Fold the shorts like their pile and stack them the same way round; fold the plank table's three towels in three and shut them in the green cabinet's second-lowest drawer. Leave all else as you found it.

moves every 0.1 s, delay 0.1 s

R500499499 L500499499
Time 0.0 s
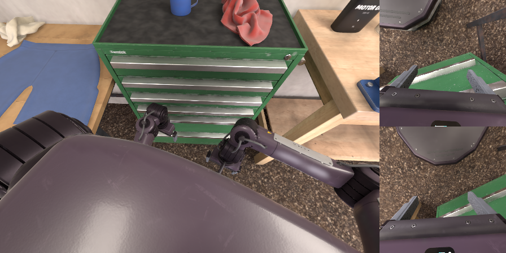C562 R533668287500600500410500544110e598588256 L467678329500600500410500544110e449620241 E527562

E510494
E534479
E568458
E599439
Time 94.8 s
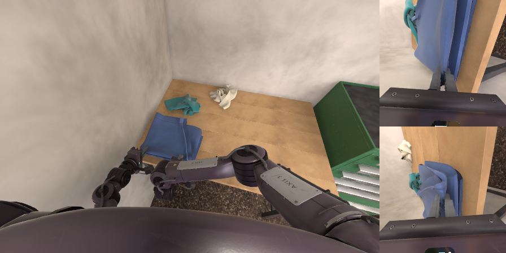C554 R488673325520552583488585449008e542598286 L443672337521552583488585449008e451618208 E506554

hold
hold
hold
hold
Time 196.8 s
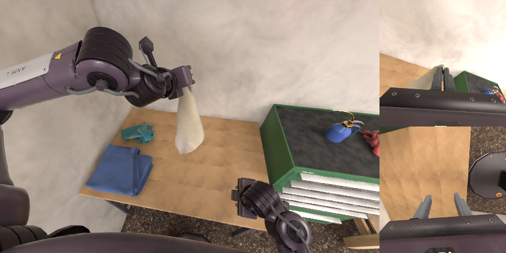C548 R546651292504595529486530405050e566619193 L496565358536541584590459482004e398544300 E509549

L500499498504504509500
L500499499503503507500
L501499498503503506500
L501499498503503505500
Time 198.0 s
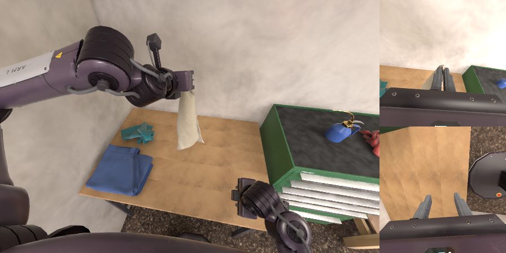C548 R546651292504595529486530406050e566619193 L497564358535541584593478472004e398543300 E509549

hold
hold
hold
hold
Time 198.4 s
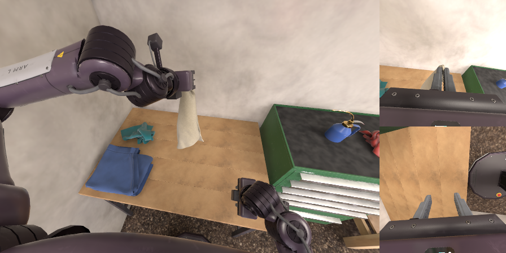C548 R546651292504595529486530406050e566619193 L497564358535541584593478472004e399543300 E509549

hold
R500500502502501501500 L500499499
R498500507504502502500
R497500513507503504500
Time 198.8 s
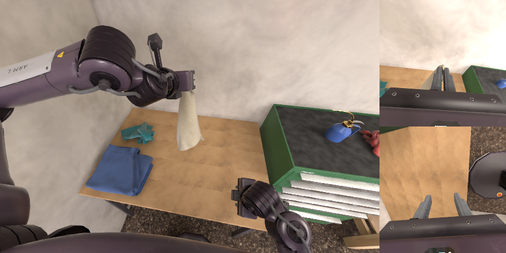C548 R546651293504595530486531406050e567619193 L497564358535541584593478472004e399543300 E509549

R496499519509505506500
R495498523511506508500
R494497527514507511500
R493496529515507513500e532496513
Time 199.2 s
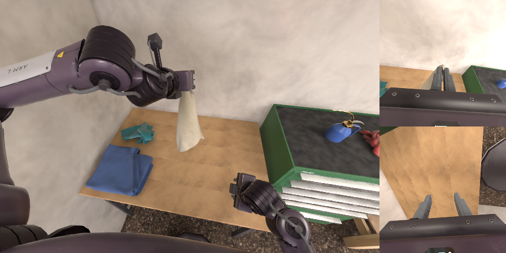C548 R544651301499591542476541412050e574619195 L497564358535541584593478472004e399543300 E509549

R493494530515507516500e535494517
R493492530514507519500e535490516
R493490528513505521500e536486516
R494487525511504522500e538482517
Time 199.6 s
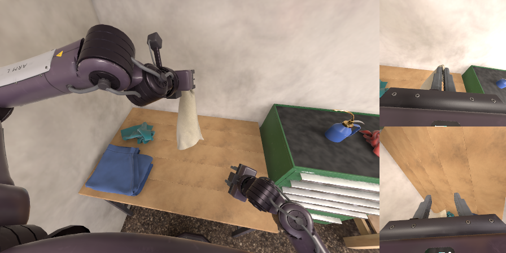C548 R540648315484577561456550426050e589616202 L497564358535541584593478472004e399542300 E509549

R496485521509503523500e538479518
R499484518507501524500e536477517
R501484514505499524500e534475516
R503483510502498523500e531473515
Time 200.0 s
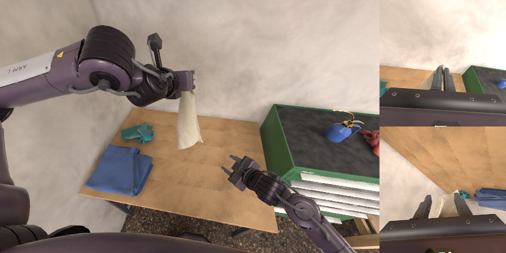C549 R539643325464559572436541434050e605607209 L497564358535541584593478472004e398543300 E509549

R506483507500498521500e526472514
R507483504499497519500e522473512
R507484501497496516500e519476510
R507486499496496514500e515479509
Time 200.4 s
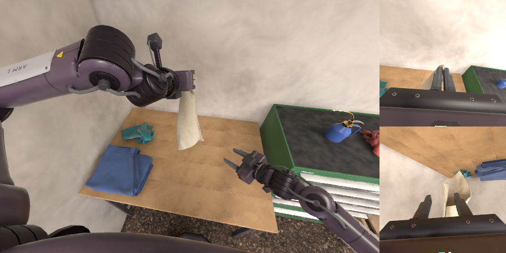C549 R541636329445544571429519433050e617595214 L497564358535541584593478472004e398543300 E509549

R507488498497497511500e511482507
R506490498498497508500e508486505
R504493498498498506500e505491504
R502495499
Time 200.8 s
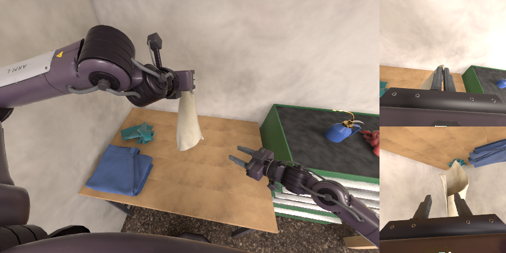C549 R544631329434537565430503428050e623586217 L497564358535541584593478472004e398543300 E509549

hold
hold
hold
hold
